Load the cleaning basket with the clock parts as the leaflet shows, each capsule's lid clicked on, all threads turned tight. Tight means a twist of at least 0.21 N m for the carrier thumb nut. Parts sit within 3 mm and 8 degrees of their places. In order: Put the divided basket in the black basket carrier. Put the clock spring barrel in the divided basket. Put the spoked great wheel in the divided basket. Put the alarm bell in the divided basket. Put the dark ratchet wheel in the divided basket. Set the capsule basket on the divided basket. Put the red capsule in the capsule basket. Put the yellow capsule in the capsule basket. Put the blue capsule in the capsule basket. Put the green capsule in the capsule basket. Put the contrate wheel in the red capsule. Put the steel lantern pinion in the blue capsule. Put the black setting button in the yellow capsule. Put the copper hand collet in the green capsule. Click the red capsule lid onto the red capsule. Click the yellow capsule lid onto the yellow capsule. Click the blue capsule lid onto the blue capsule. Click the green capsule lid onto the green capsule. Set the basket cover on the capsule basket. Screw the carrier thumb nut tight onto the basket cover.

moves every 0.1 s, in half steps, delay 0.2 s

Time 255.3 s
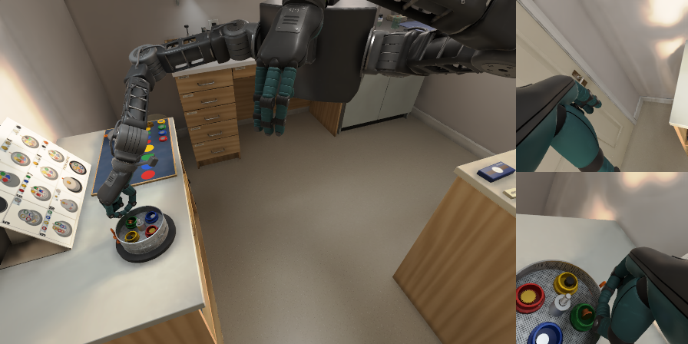C542 R399645370499600499439499421000t517540606i520551608m506543569r490541561e401576479 L506550345500600500542500591096t515512623i521394624m504394625r487393622e603532360

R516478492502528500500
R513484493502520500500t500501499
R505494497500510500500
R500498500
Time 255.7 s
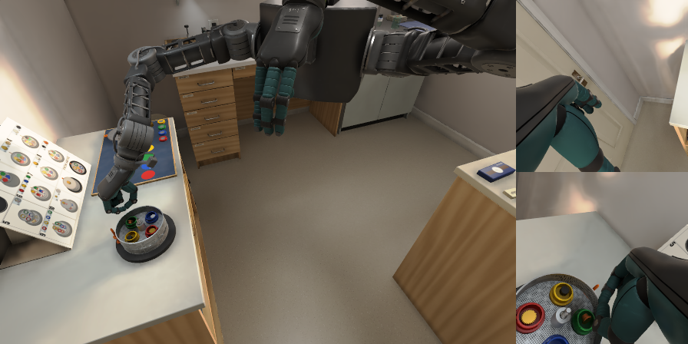C542 R402640369500600500424500435000t517540606i520551608m506543568r490541561e402576475 L506550345500600500542500591096t515512623i521394624m504394625r487393622e603532360

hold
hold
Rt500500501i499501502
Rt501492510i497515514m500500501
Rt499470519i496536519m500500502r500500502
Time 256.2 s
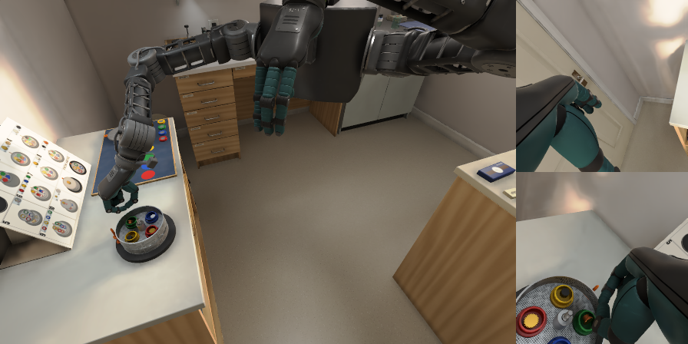C542 R402640369500600500422500437000t517540606i520551608m506543568r490541561e402576474 L506550345500600500542500591096t515512623i521394624m504394625r487393622e603532360

Rt497457516i496545512m500501504r500499504
Rt499459505i499536500m500500505r500499505
Rt499479499
Rt500490498i501507498
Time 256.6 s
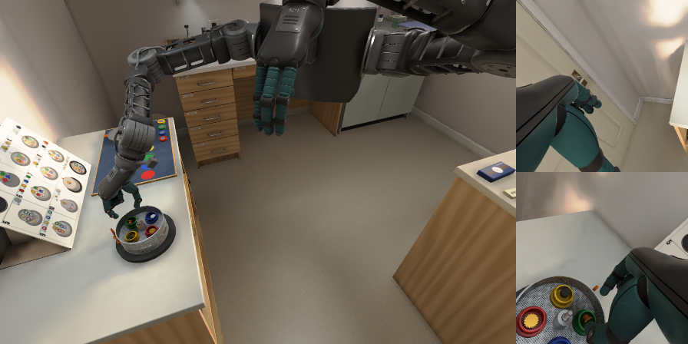C542 R402640369500600500422500437039t516511625i515587627m506544571r490541563e402576474 L506550345500600500542500591096t515512623i521394624m504394625r487393622e603532360

hold
hold
R508504490500516500500t500503501i500498501
R516506480500532500500t500511501i500489501
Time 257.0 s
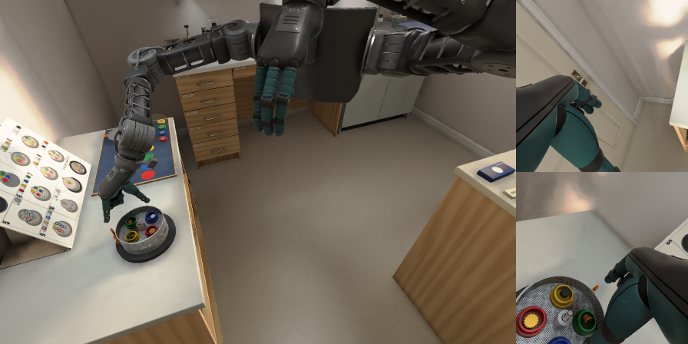C542 R402640369500600500422500437070t516488623i515604624m506543574r490540566e402576474 L506550345500600500542500591096t515512623i521394624m504394625r487393622e603532360

R520506474500538500500i500489501
R519506479502538500500t499512500i499487500e517508444
R516506482502538500500t499502500i499497500e518506448
R516504480500538500500t500505501i500494501m500500498r500500498e521508445
